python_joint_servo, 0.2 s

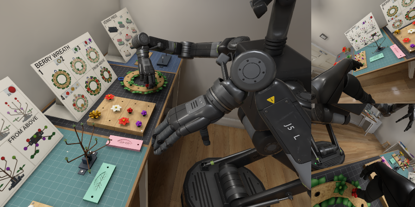R joints 67 49 -43 88 105 -100 -70, 472 -248 68, 1 0 -100, -30 95 -1, 33, tips 15 23 124, 24 71 126, 7 71 125, -10 40 66, -21 39 59. L joints 101 77 -50 122 87 -100 42, 400 338 272, 0 0 -100, -100 0 0, 96, tips 15 12 123, 21 -106 124, 4 -106 125, -13 -107 122, -28 -104 102. Torso joints 197. Base. Camera 480 663 633, -4 -80 -61, -100 4 2
right.servo_j([1.172, 0.850, -0.756, 1.544, 1.827, -1.743, -1.228])
right.gripper.move(0.033)
right.move_thumb(0.015, 0.023, 0.124)
right.move_index(0.024, 0.071, 0.126)
right.move_middle(0.007, 0.071, 0.125)
right.move_ring(-0.010, 0.040, 0.066)
right.move_little(-0.021, 0.039, 0.059)
left.servo_j([1.765, 1.340, -0.868, 2.132, 1.525, -1.741, 0.742])
left.gripper.move(0.096)
left.move_thumb(0.015, 0.012, 0.123)
left.move_index(0.021, -0.106, 0.124)
left.move_middle(0.004, -0.106, 0.125)
left.move_ring(-0.013, -0.107, 0.122)
left.move_little(-0.028, -0.104, 0.102)
torso.move(0.197)
base.move(0.000, 0.000, 0.000)

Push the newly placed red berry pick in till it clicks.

right.servo_j([1.138, 0.846, -0.765, 1.530, 1.812, -1.722, -1.260])
right.gripper.move(0.034)
right.move_thumb(0.015, 0.022, 0.124)
right.move_little(-0.021, 0.039, 0.060)
left.servo_j([1.767, 1.334, -0.869, 2.128, 1.523, -1.745, 0.742])
torso.move(0.196)
